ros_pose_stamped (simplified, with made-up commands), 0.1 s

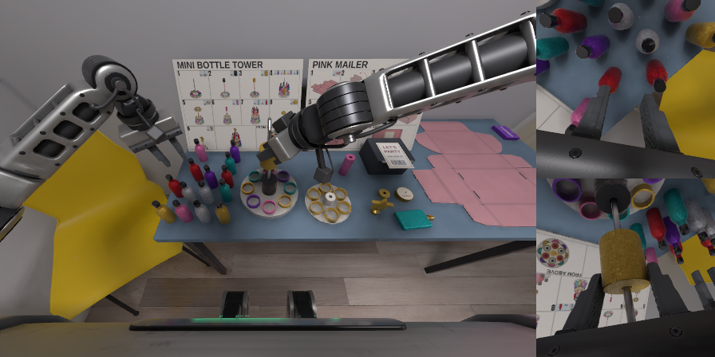R 427 -6 190, 44 47 -76, -73 68 -1, 47. L 449 250 140, 5 -10 -99, -49 87 -11, 34. Base. Head 0 53. Camera 114 0 488, 61 0 -80, 0 -100 0
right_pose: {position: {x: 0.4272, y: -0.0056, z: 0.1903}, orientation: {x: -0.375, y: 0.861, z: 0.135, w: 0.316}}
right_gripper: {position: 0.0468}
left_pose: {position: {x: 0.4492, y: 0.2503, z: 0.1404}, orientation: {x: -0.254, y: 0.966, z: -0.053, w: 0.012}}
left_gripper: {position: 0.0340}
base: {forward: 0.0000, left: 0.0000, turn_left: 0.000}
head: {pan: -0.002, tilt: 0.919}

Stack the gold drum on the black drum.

right_pose: {position: {x: 0.4272, y: -0.0066, z: 0.1513}, orientation: {x: -0.374, y: 0.861, z: 0.135, w: 0.317}}
right_gripper: {position: 0.0370}
left_pose: {position: {x: 0.4922, y: 0.2131, z: 0.1383}, orientation: {x: -0.352, y: 0.932, z: -0.075, w: -0.047}}
base: {forward: -0.0001, left: 0.0000, turn_left: 0.000}
